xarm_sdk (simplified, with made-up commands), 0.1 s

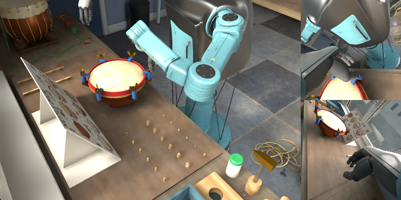R 501 -330 212, 0 0 -100, 62 78 0, 26, tips 15 26 125, 24 67 126, 6 67 125. L 349 105 168, 0 1 -100, 67 74 0, 35, tips 19 -24 124, 24 -73 126, 7 -73 126. Base. Camera 727 934 790, -30 -68 -67, -91 41 -1
right.set_servo_cartesian([501.3, -329.6, 211.7, 179.7, 0.1, 141.4])
right.set_gripper_position(233)
right.move_thumb(14.8, 26.1, 124.5)
right.move_index(23.9, 67.5, 125.6)
right.move_middle(6.2, 67.4, 125.1)
left.set_servo_cartesian([348.6, 105.1, 167.8, 179.8, -0.2, 138.0])
left.set_gripper_position(307)
left.move_thumb(19.2, -23.7, 124.1)
left.move_index(23.9, -73.2, 125.6)
left.move_middle(6.6, -73.4, 125.5)
base.move(0.0, 0.0, 0.0)

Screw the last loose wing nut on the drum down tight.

right.set_servo_cartesian([501.6, -329.6, 211.4, 179.7, 0.0, 141.4])
right.set_gripper_position(235)
right.move_thumb(14.7, 26.5, 124.5)
right.move_index(23.9, 67.3, 125.6)
right.move_middle(5.4, 67.7, 125.6)
left.set_servo_cartesian([361.9, 98.0, 167.8, 179.8, -0.2, 138.5])
left.set_gripper_position(358)
left.move_thumb(16.2, -17.7, 125.1)
left.move_index(23.8, -73.5, 125.5)
base.move(0.0, -0.1, 0.0)
